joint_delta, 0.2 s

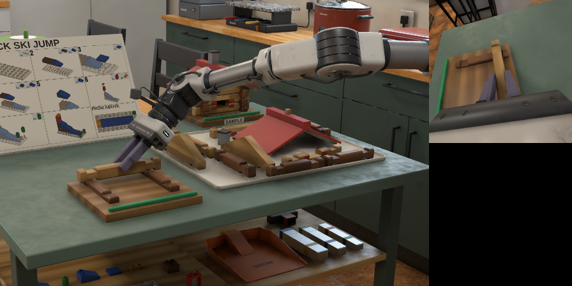R joints -63 96 118 60 122 58 -90, 811 546 55, 21 71 -67, 96 -28 0, 21. Torso joints 637. Base. Camera -326 1529 545, 63 -72 -28, -75 -67 2

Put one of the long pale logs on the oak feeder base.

R501496502499503497497479 B500500500
